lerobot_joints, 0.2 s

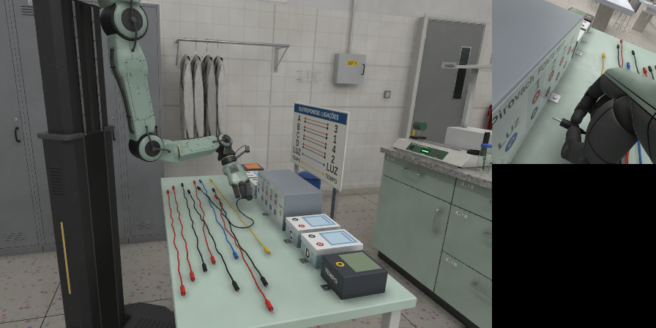R joints -53 2 90 -40 -95 121, 449 242 42, 27 13 -95, 43 -90 0, 0, tips 23 42 128, 25 66 131, 8 54 75, -13 52 67. Torso joints 771. Base. Camera 680 -1023 528, -18 95 -25, 98 20 3
{"j1.pos": -53.0, "j2.pos": 2.2, "j3.pos": 90.0, "j4.pos": -40.3, "j5.pos": -95.4, "j6.pos": 120.8, "grip.pos": 0, "thumb_x.pos": 22.5, "thumb_y.pos": 42.1, "thumb_z.pos": 128.3, "index_x.pos": 24.8, "index_y.pos": 65.9, "index_z.pos": 130.7, "middle_x.pos": 8.0, "middle_y.pos": 54.2, "middle_z.pos": 75.0, "ring_x.pos": -13.5, "ring_y.pos": 52.1, "ring_z.pos": 67.1, "t1.pos": 770.6, "forward.pos": 0.0, "left.pos": 0.0, "turn_left.pos": 0.0}

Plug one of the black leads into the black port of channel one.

{"j1.pos": -52.8, "j2.pos": 2.4, "j3.pos": 89.5, "j4.pos": -40.3, "j5.pos": -95.2, "j6.pos": 120.8, "grip.pos": 0, "thumb_x.pos": 23.8, "thumb_y.pos": 48.5, "thumb_z.pos": 125.4, "index_x.pos": 26.0, "index_y.pos": 59.7, "index_z.pos": 126.8, "middle_x.pos": 8.0, "middle_y.pos": 54.3, "middle_z.pos": 74.9, "ring_x.pos": -13.5, "ring_y.pos": 52.2, "ring_z.pos": 67.1, "t1.pos": 770.6, "forward.pos": 0.1, "left.pos": 0.0, "turn_left.pos": 0.0}
